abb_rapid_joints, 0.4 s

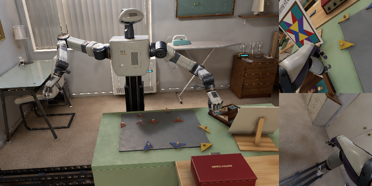R joints 67 119 -84 135 -130 55 -106, 320 -519 1021, 0 0 -100, 77 -64 0, 96, tips 15 -12 123, 21 106 124, 4 106 125, -13 107 122, -28 104 102. L joints -26 55 29 110 45 -65 24, 424 543 924, 0 0 -100, -93 -36 0, 13, tips 15 -27 125, 15 -66 126, 6 -44 74, -9 -40 66, -22 -39 59. Torso joints 757. Base. Camera 1745 164 1684, -91 -6 -42, -4 100 -4
T_ROB_R: MoveAbsJ [66.6,119.4,-84.4,134.9,-130.1,55.0,-106.1], vmax, fine, tool0;
T_ROB_R: g_MoveTo 96.0;
T_ROB_R: Set_thumb [14.9,-12.1,123.1];
T_ROB_R: Set_index [21.1,105.7,124.2];
T_ROB_R: Set_middle [4.0,106.3,125.3];
T_ROB_R: Set_ring [-12.5,106.7,121.6];
T_ROB_R: Set_little [-28.1,104.4,102.2];
T_ROB_L: MoveAbsJ [-25.7,54.6,28.9,110.2,45.0,-65.0,24.1], vmax, fine, tool0;
T_ROB_L: g_MoveTo 12.5;
T_ROB_L: Set_thumb [15.0,-27.3,124.5];
T_ROB_L: Set_index [15.2,-65.8,125.8];
T_ROB_L: Set_middle [6.5,-43.9,73.9];
T_ROB_L: Set_ring [-9.5,-40.1,65.6];
T_ROB_L: Set_little [-21.6,-39.2,59.2];
Set_torso [757.3];
Set_base [0.0,0.0,0.0];

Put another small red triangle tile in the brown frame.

T_ROB_R: MoveAbsJ [66.6,119.4,-84.3,134.9,-130.0,55.1,-106.2], vmax, fine, tool0;
T_ROB_L: MoveAbsJ [-27.3,55.1,22.6,121.9,48.1,-63.2,18.5], vmax, fine, tool0;
T_ROB_L: g_MoveTo 13.1;
T_ROB_L: Set_thumb [15.1,-26.8,124.5];
T_ROB_L: Set_index [15.1,-66.1,125.8];
T_ROB_L: Set_middle [6.4,-43.8,73.7];
T_ROB_L: Set_ring [-9.5,-40.2,64.8];
T_ROB_L: Set_little [-21.3,-39.2,58.4];
Set_base [0.0,-0.2,0.0];
